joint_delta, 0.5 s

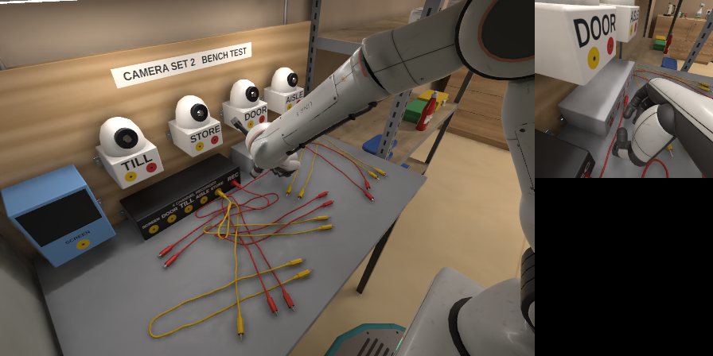R joints -6 29 107 124 -50 -9, 727 -71 835, 50 2 -87, 2 -100 -1, 10, tips 24 44 155, 25 90 156, 9 61 104, -14 58 91, -31 56 81. Torso joints 438. Base. Camera 240 401 1344, 55 -55 -63, -71 -71 0

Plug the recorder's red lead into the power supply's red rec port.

R499507497496491513501t500501500i500500500m500500501r500499502l501500503 B500500500
